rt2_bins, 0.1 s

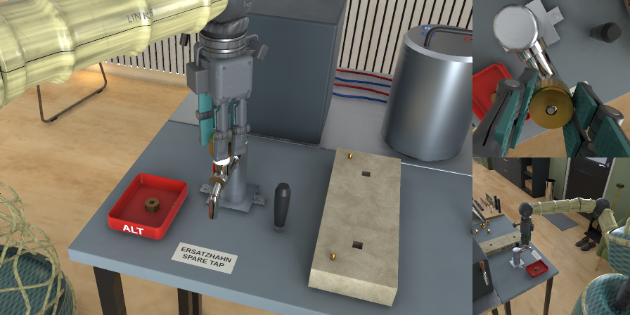R 722 -60 176, 1 0 -100, 65 -76 1, 37. Camera 858 -672 595, -15 80 -59, 98 20 3

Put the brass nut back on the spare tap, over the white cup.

0 128 128 122 128 128 128 255
